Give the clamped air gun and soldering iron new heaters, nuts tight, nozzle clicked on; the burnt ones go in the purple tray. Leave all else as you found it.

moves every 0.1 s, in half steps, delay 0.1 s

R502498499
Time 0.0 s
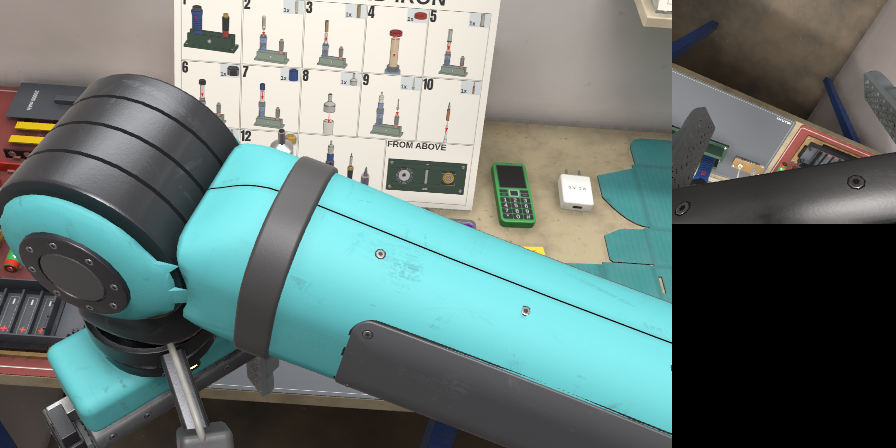C550 R485623309500600500421500439110

R502492499
R504484501
R505482514500506500500
R507490535500514500500
R509500560500524500500
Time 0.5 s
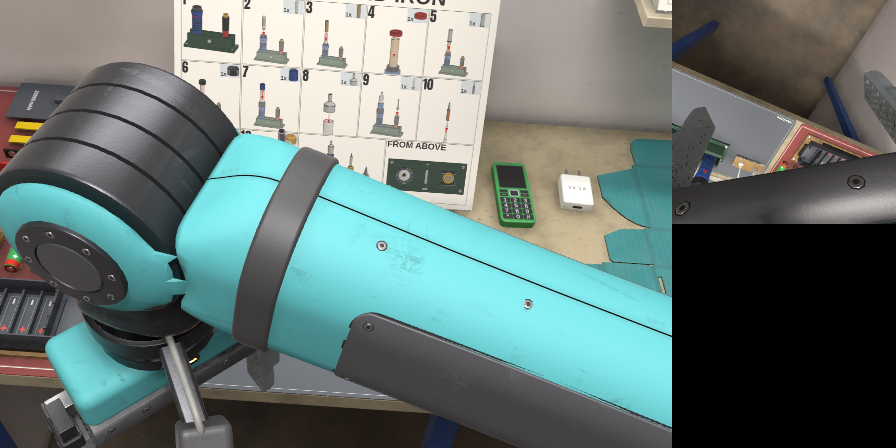C550 R485622309500600500420500440110

R514508582500532500500
R515512593500540500500
R514514595502542501500
R515514593502544501500
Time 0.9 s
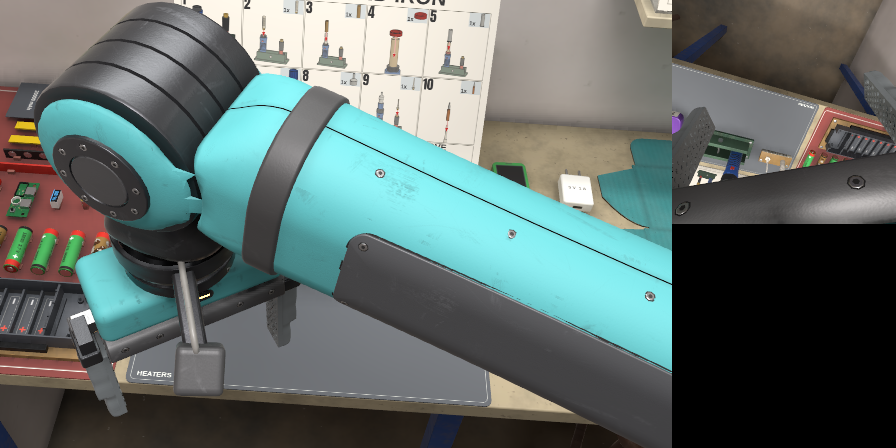C550 R487623323500600500410500456110

R514514588502542501500
R514512587500544500500
R513514584500544500500
R513514584501544498500
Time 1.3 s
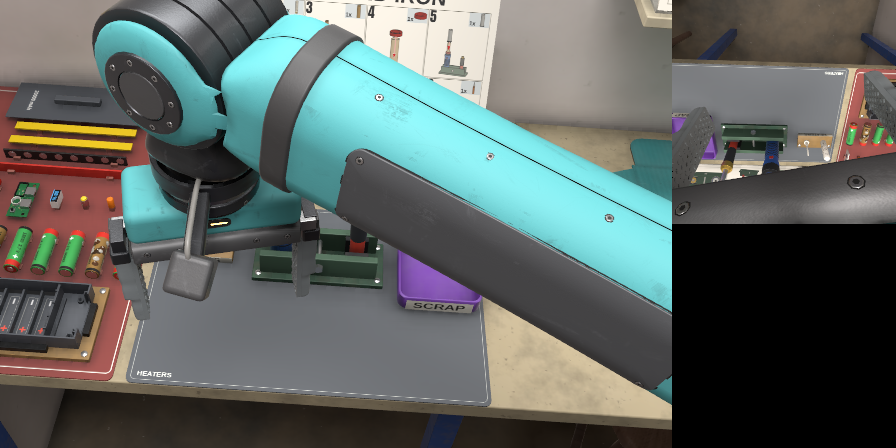C550 R489626339500600500402500482110

R514514582502542499460
R512514580502542499460
R512514580502542501460
R512514580500544500460
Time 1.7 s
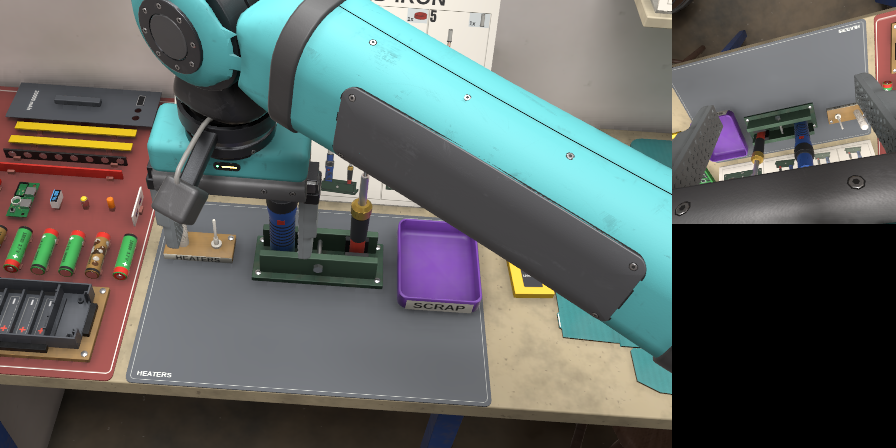C550 R490629354500600500400500509087

R514514582500544500475
R512516582500544500500
R514516582502542501500
R512518582502542499500
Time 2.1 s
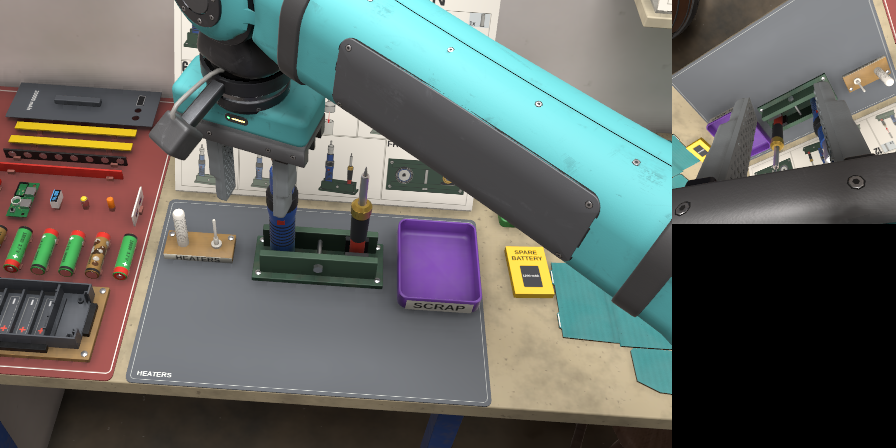C550 R492632369500600499407500537044

R513518586502542499500
R512518588500544500500
R513520590500544500500
R515522591500542500500
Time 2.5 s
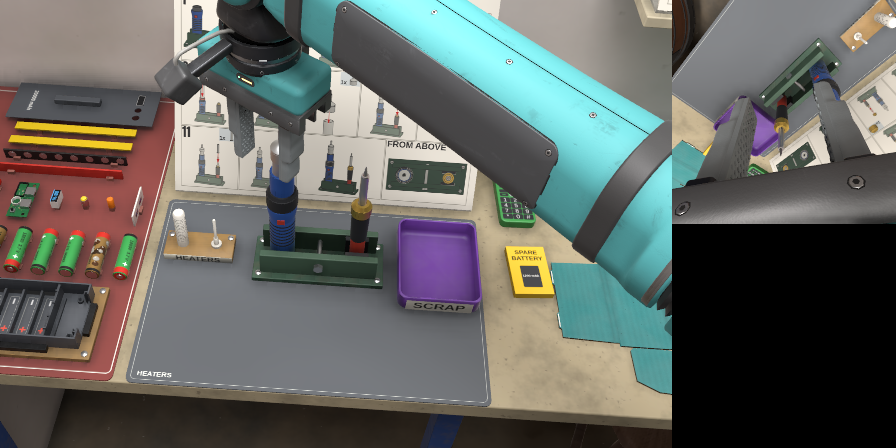C550 R494635385500600500420500560044

R513524590500540500500
R511522575500532500500
R509518554502522501500
R505512528502512499500
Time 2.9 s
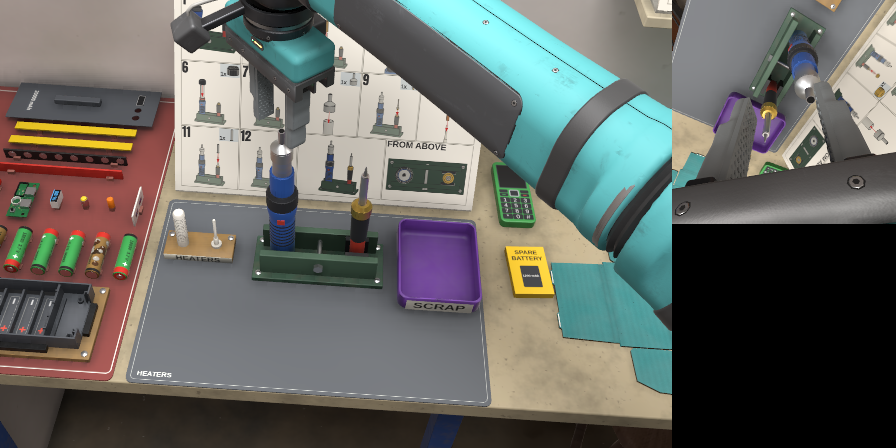C550 R496640401500600499438501578044

R503504511
hold
hold
hold
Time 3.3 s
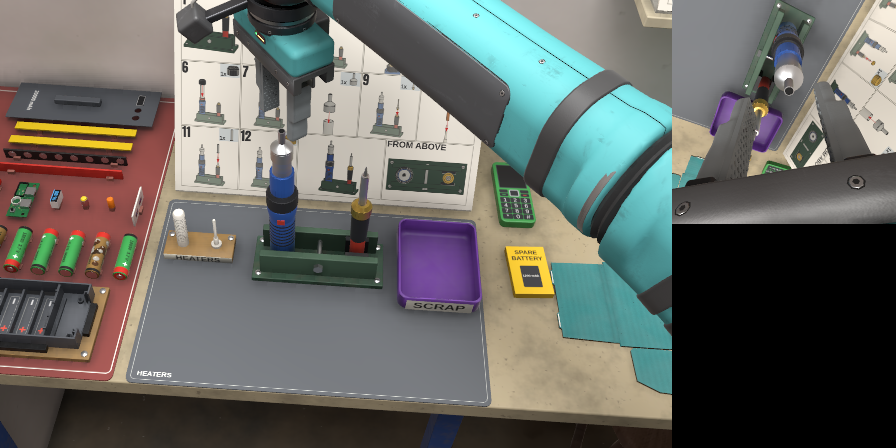C550 R497642405500600500442500582044

hold
hold
R503496497
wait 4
R499504502
R498512506499500502500
R498526506
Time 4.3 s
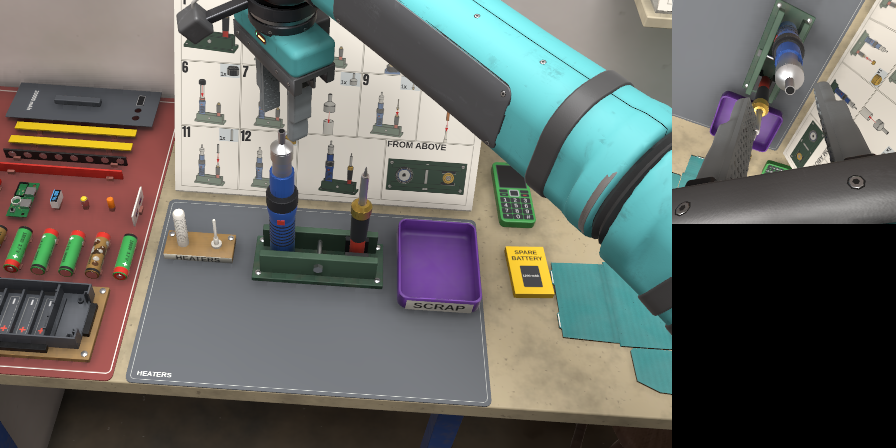C550 R497642405500600500442500582044

R501534502
R502544499
R502550499
R501546498
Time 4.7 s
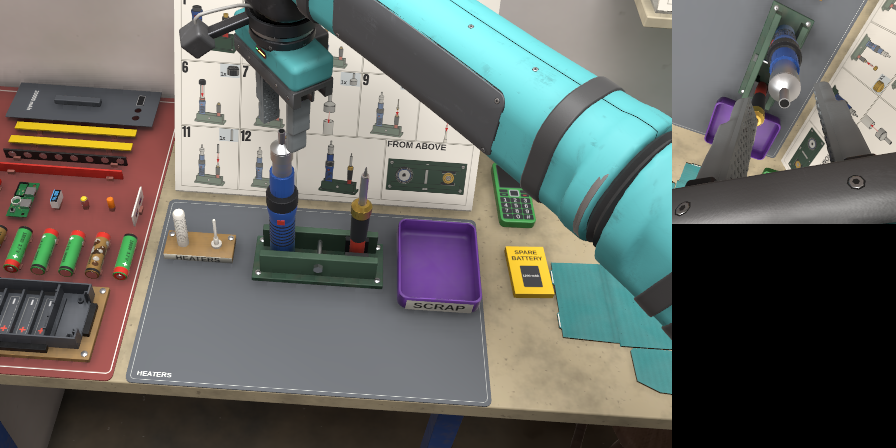C550 R496648406500600500442500582044

R501534498
R501516498
hold
hold
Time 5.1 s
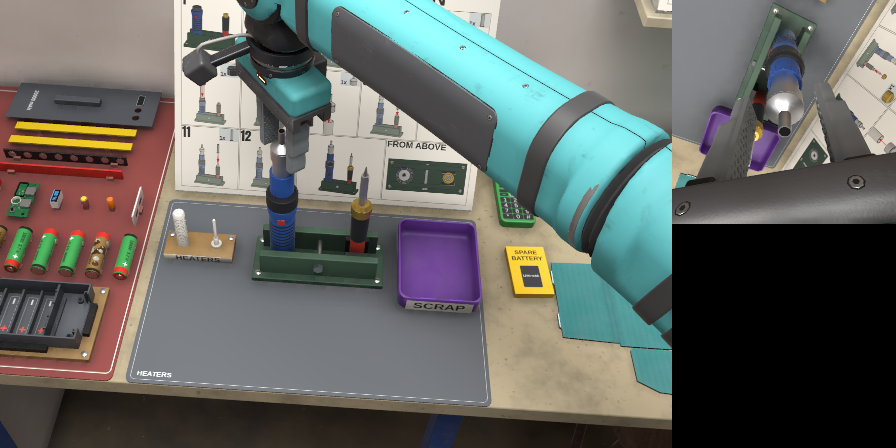C550 R496655406500600500442500582044

R502498499500500500472
hold
hold
hold
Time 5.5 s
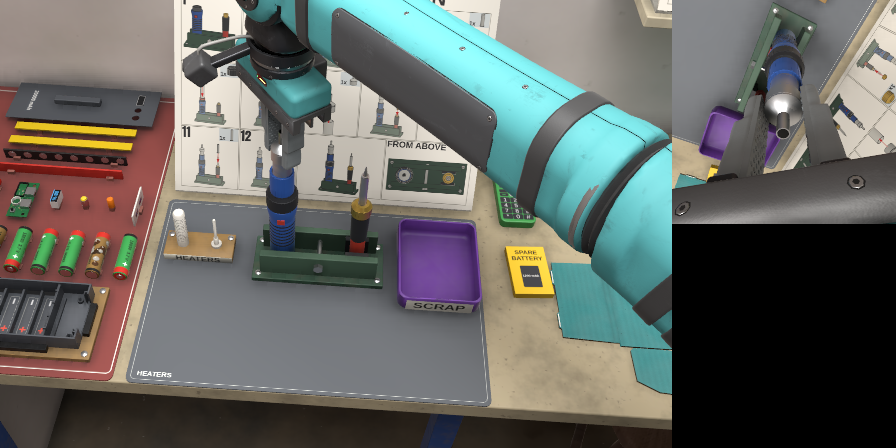C550 R496655406500600500442500582025

R501496498
R501488498
R501476498
R502456499500502500500
R499438496502504501500
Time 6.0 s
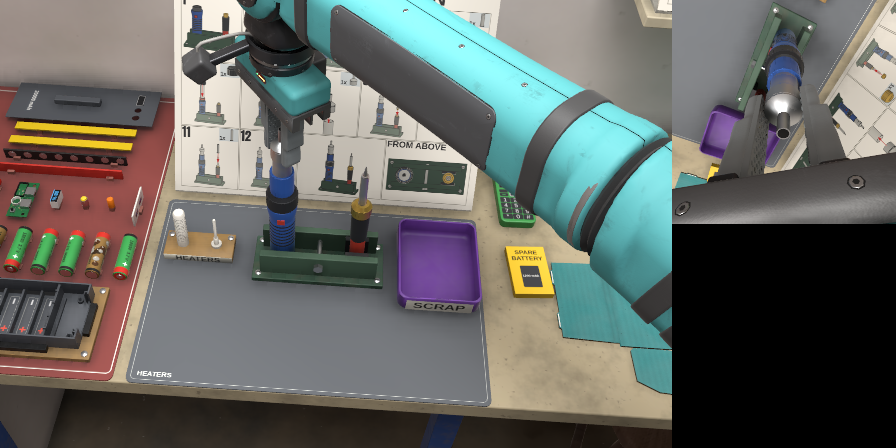C550 R496654406500600500442500582025

R490428483500512500500
R478428467500520500500
R464438447500526500500
R456458433500528500500
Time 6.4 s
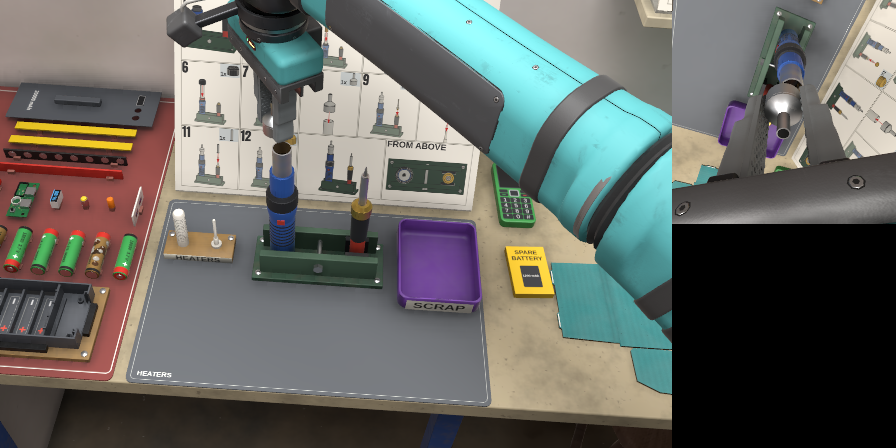C550 R494641403500600500450500586025

R449492427500530500500
R449524427498532499500
R456560433498536501500
R461584442499540502500
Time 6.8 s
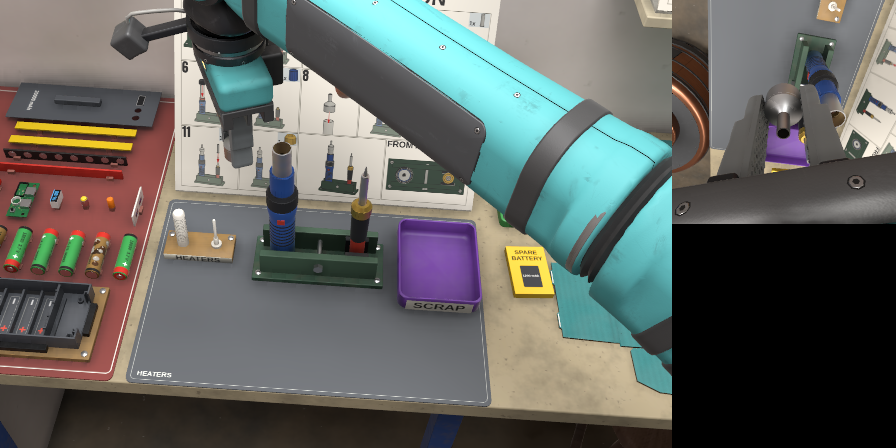C550 R485641390500600500468500595025

R469600453499542502500
R477608463500542500500
R483614471500542500500
R487616478500542500500
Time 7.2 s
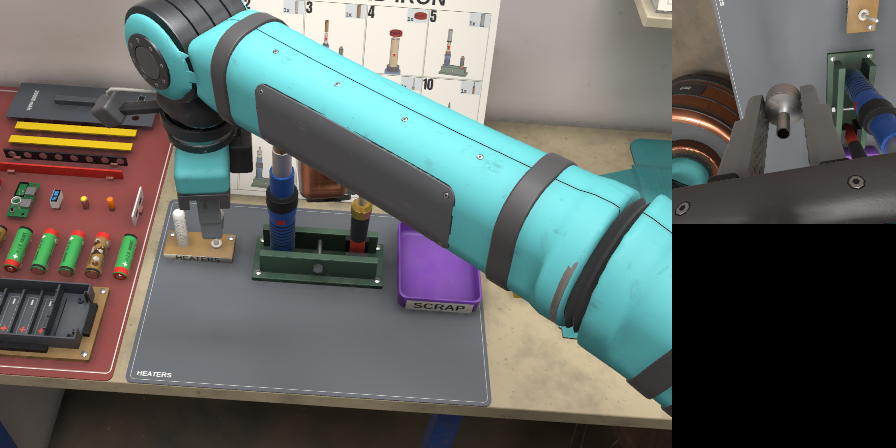C550 R479660382500600500494500600025

R492618483500542500500
R493620486500540500500
R496620491499538502500
R498618493499534502500
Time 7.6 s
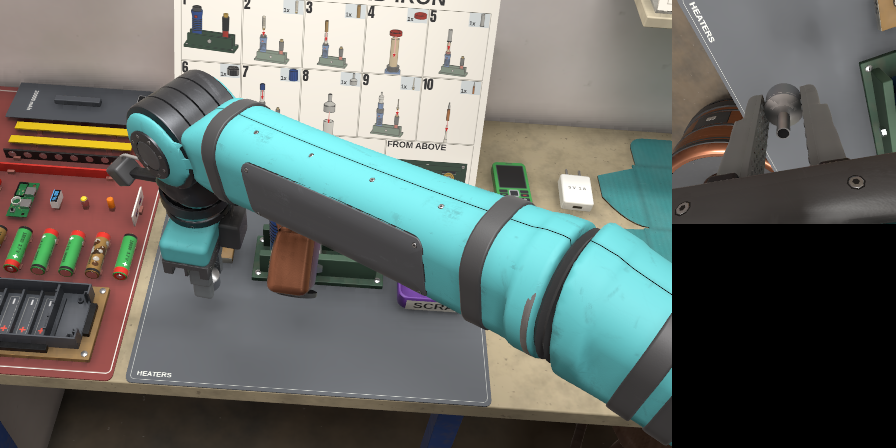C550 R477682379500600501520499598025

R501604496500528500500
R503586497500522500500
R502558499
R502536499
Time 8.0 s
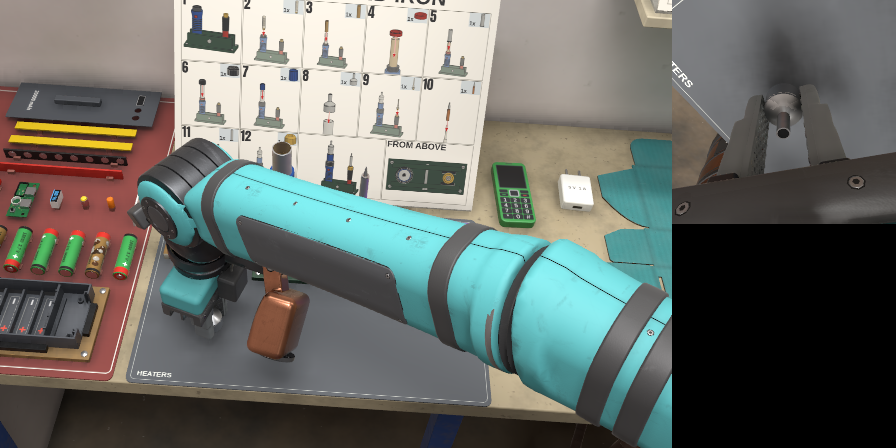C550 R476701378500600501537499593025

R502516501
hold
R502498501
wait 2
R502498501500502500519
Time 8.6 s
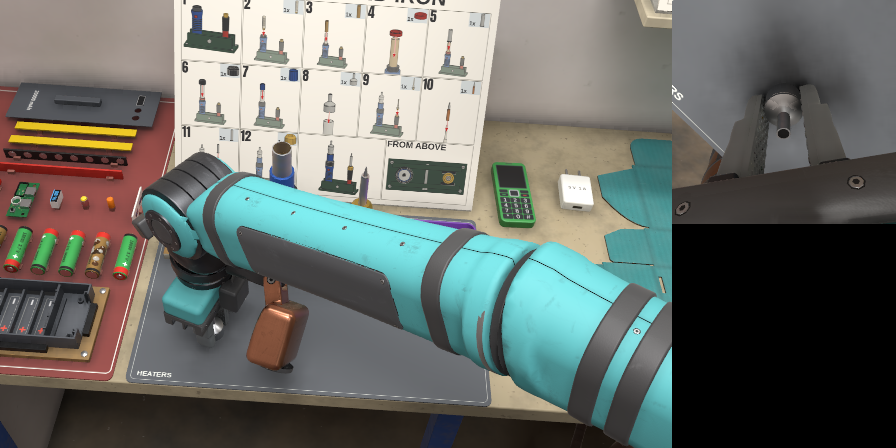C550 R476704378500600500537500593025

hold
R502498499500500500500
hold
R502490499
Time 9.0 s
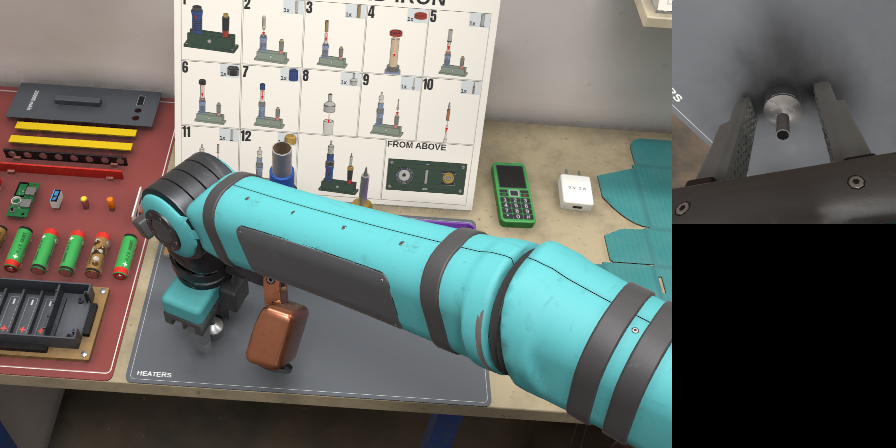C550 R476705378500600500538500593044

R502476501
R501452502500504500500
R505422503500506500500
R508398508500510500500
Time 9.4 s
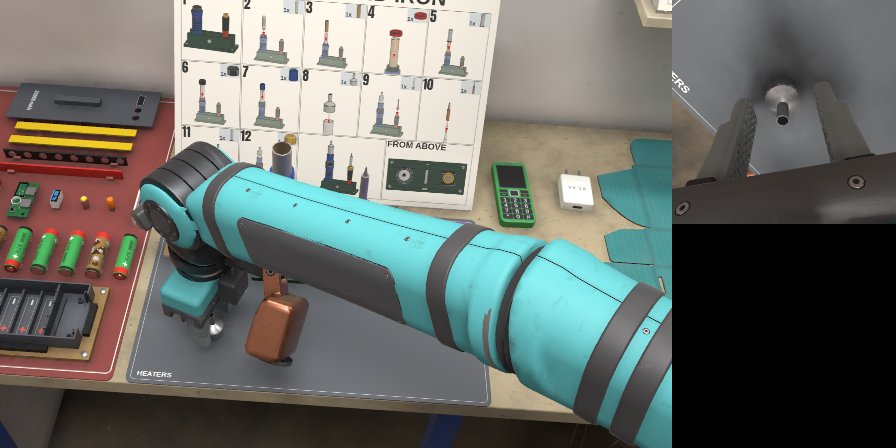C550 R476699378500600500539500592044

R513380514500512500500
R517376521500514500500
R523376529500516500500
R529380539500516500506
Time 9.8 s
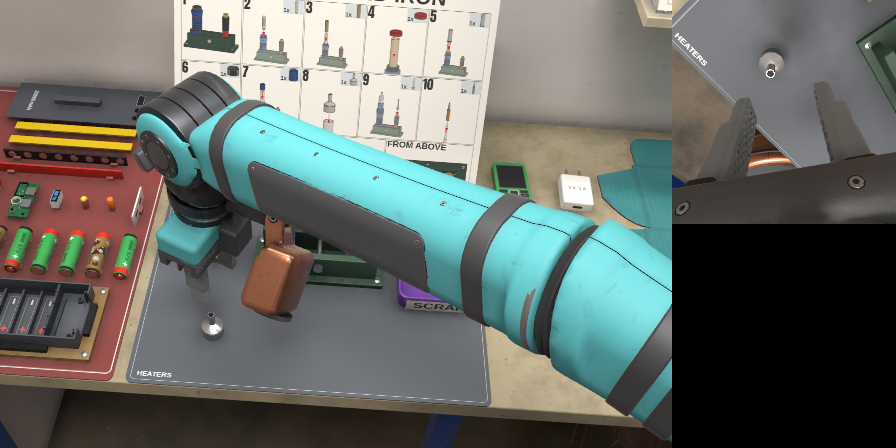C550 R479678381500600500546500589044

R533384546500514500500
R540390552500512500500
R544396559500510500500
R551408567500508500500
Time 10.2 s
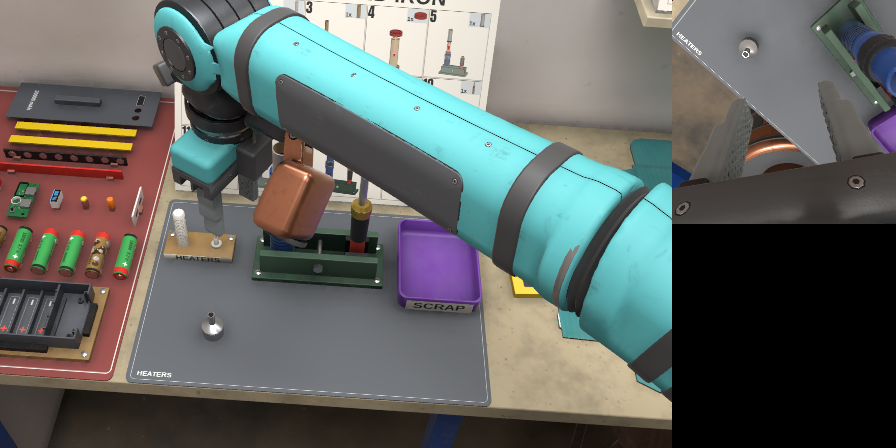C550 R485658390500600500553500585050

R553426572
R551456567
R541490556
R529526539
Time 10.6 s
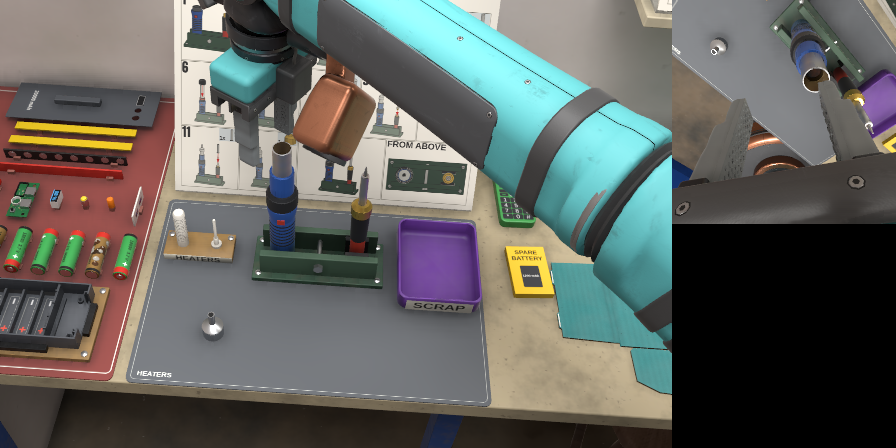C550 R494646402500600499555501583050

R517554521
R508570508
R504576501
R502576499
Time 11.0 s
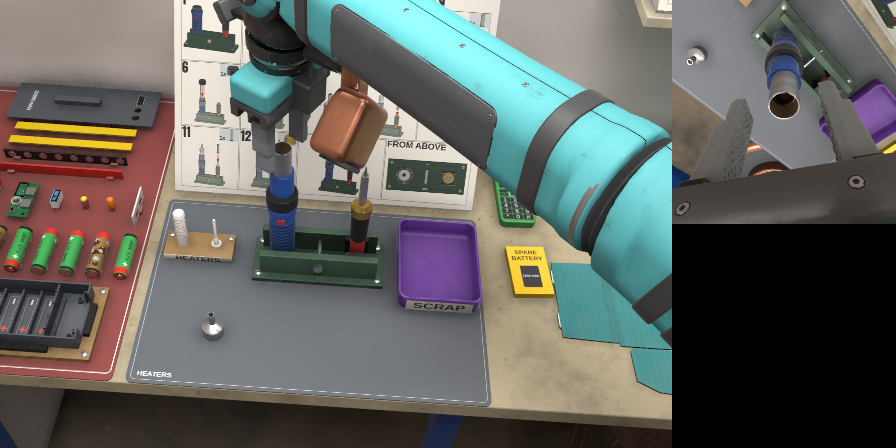C550 R496656406500600500555500583050

R502574499
R502566499
R501552498
R501534498
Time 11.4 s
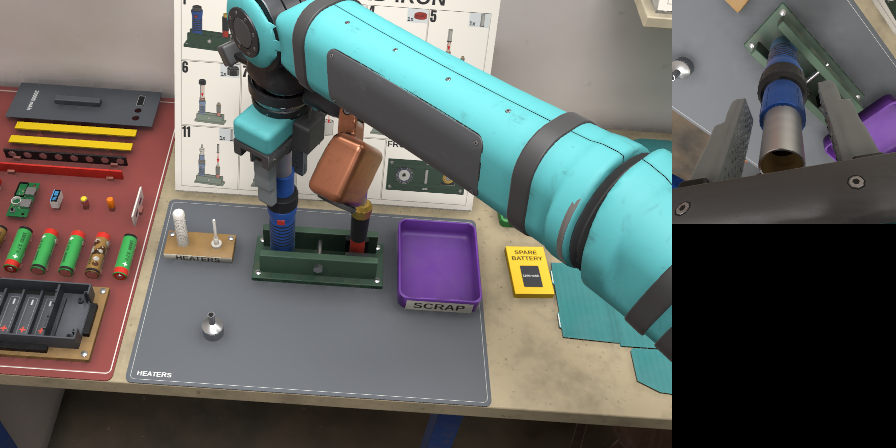C550 R496669406500600500555500583050

R501516498
hold
hold
hold
R502496499500500500477
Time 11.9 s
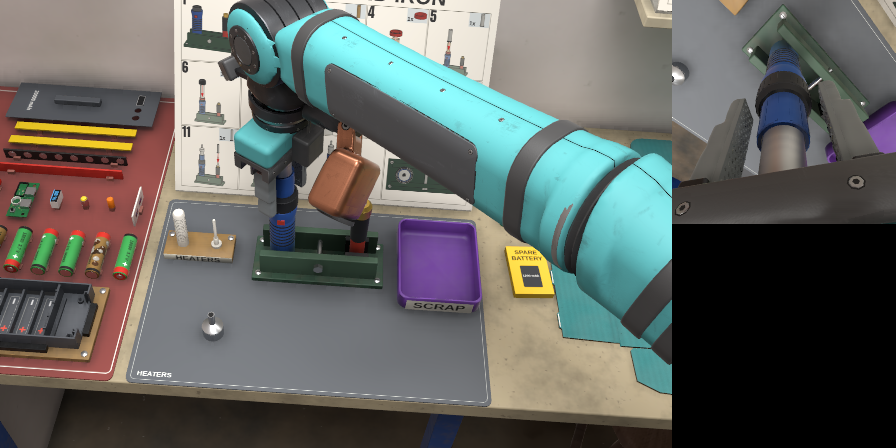C550 R496673406500600500555500583050

hold
hold
hold
R502498501500482500500
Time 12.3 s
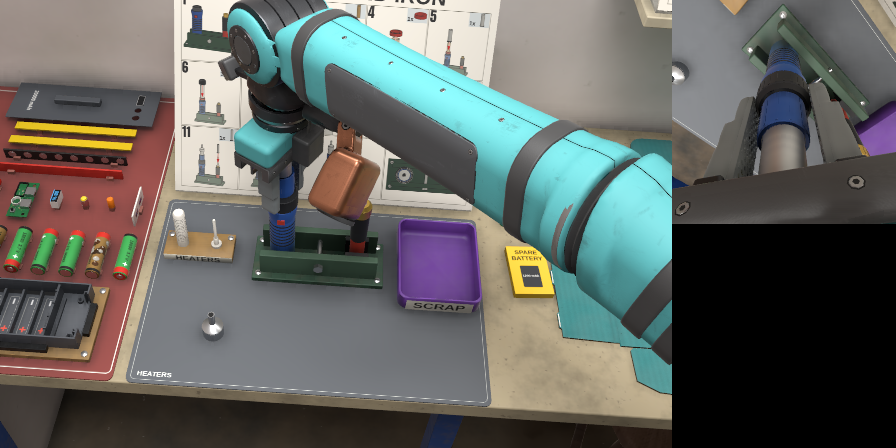C550 R496673406500600500555500583037

R502498501500448500500
R502498499500412500500
R501498498500386500500
R501498498499376502500
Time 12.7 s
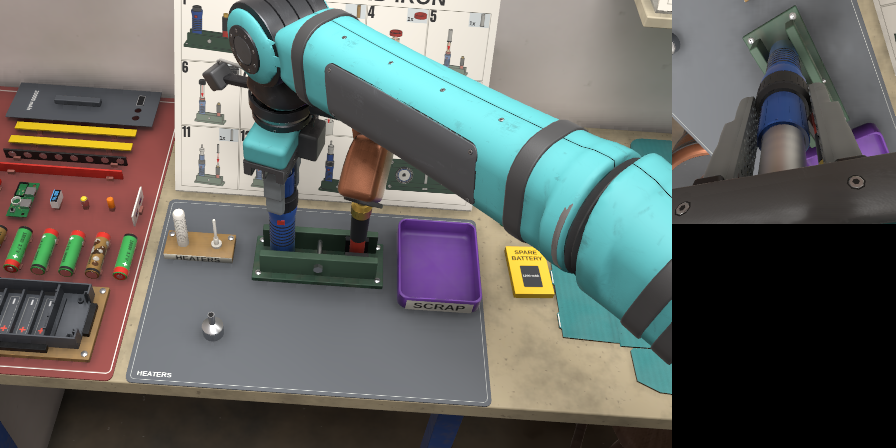C550 R496673406500600500523500597037

R501498498499372502500
R501498498499370502500
R501498498500370500500
R501498498500370500500
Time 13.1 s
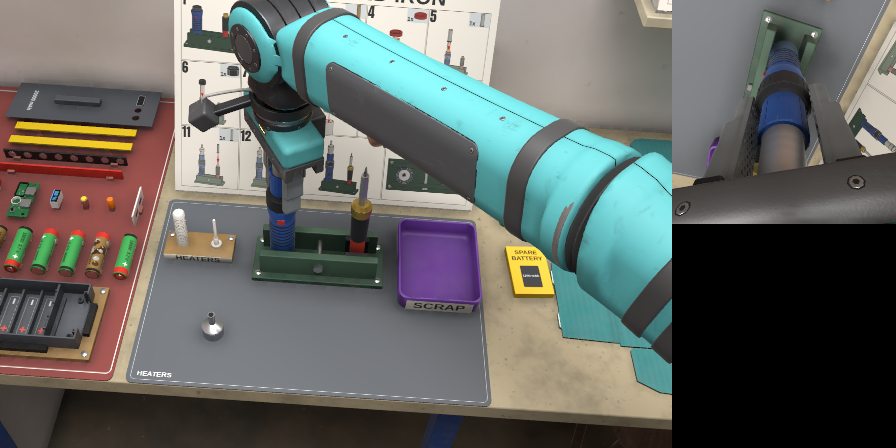C550 R496673406500600500445500583037

R501498496500370500500
R503498497500370500500
R503498497499370502500
R503498497499370502500
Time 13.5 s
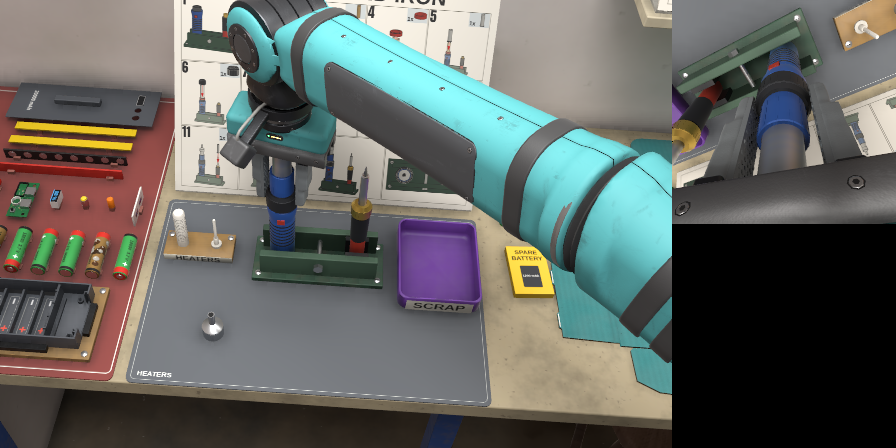C550 R496673406500600500401500516037

R503498497500370500500
R503498497500370500500
R503498497499370502500
R503500497499370502500
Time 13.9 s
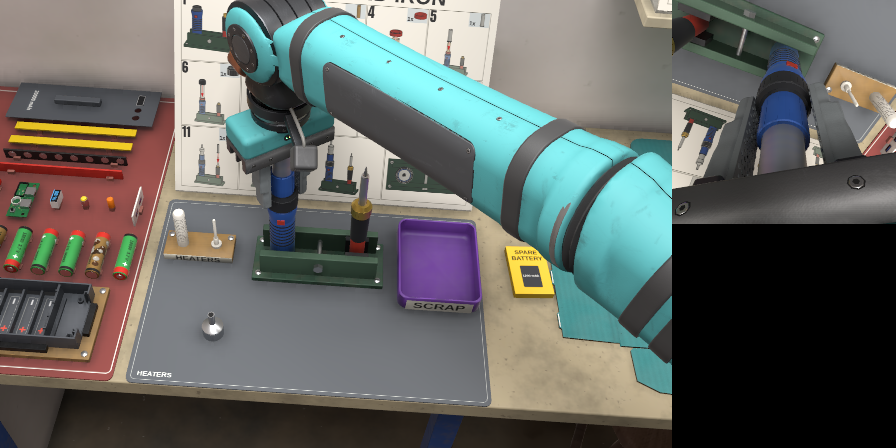C550 R496673406500600500421500438037

R505500497498370499500
R505500497498370499500
R505500497498370499500
R505500497498378499500
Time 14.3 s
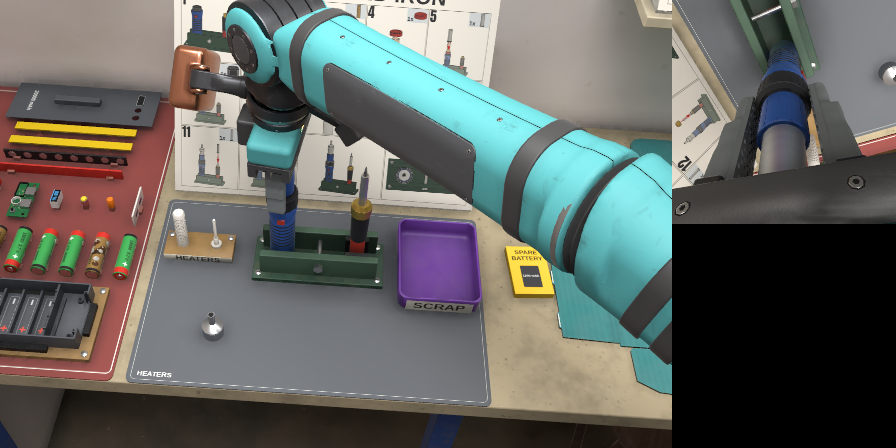C550 R496673406500600500492500400037

R505500497498388499500
R505500497498416499500
R504500499498452499500
R504500499498484499513
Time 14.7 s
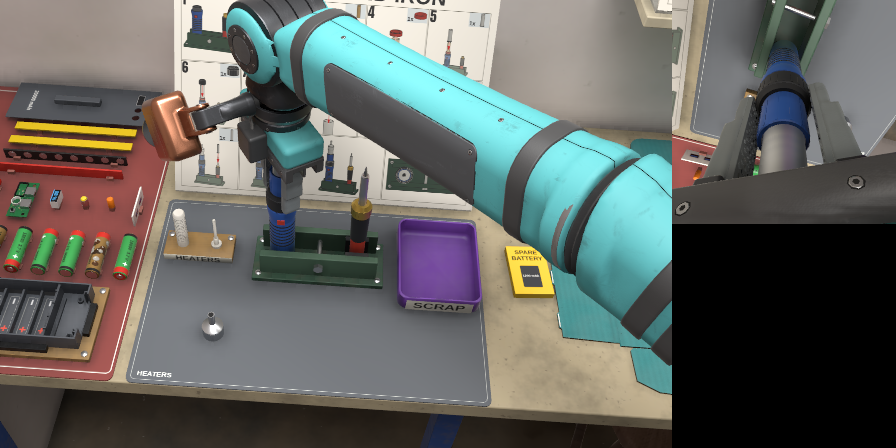C550 R496673406500600500554500416037

hold
hold
hold
R502498499500518500500
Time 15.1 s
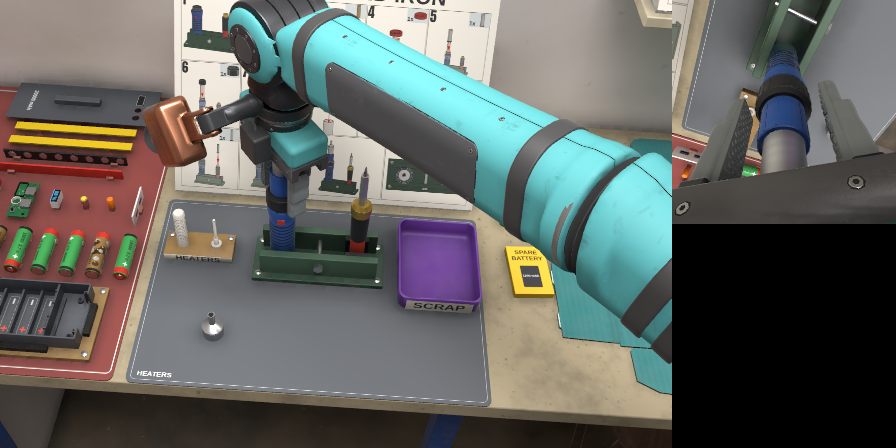C550 R496673406500600500556500417050

R502498499500550500500
R502498499500586500500
R501496498501612498500
R501496498501624498500
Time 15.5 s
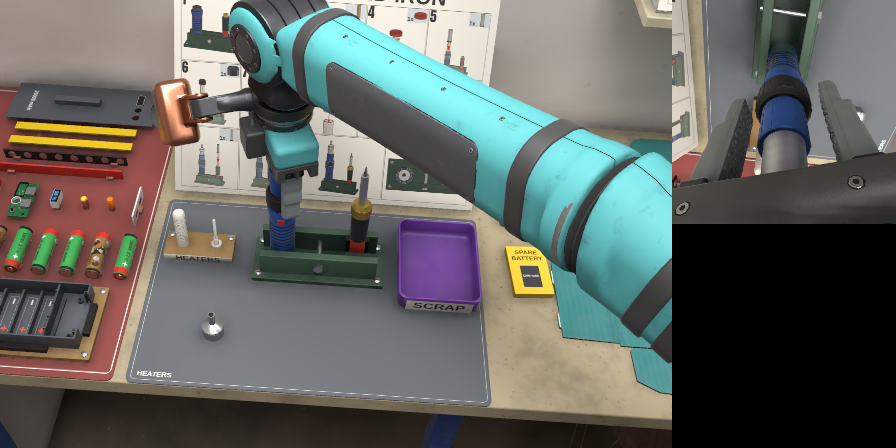C550 R497673406500600499524499403050

R501496498502628499500
R501498498502630501500
R501498498502630501500
R502498499500630500500
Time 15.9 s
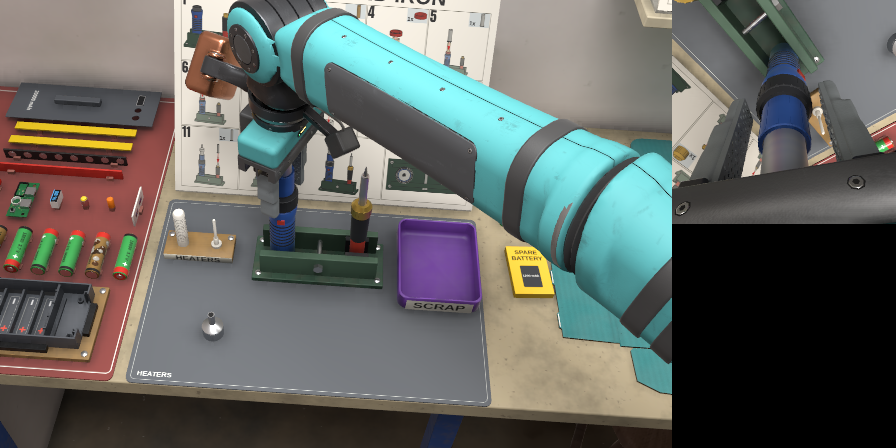C550 R496673406500600500446500416050

R502498499500630500500
R502498499501630498500
R501496498501630498500
R500496500501630498500
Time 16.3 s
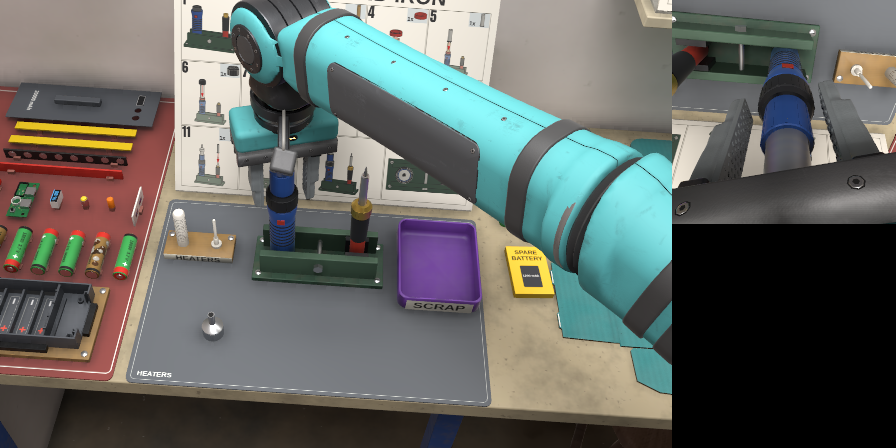C550 R497673406500600499402500483050

R500498500500630500500
R501498498500630500500
R501498498501628498500
R502496499501628498500
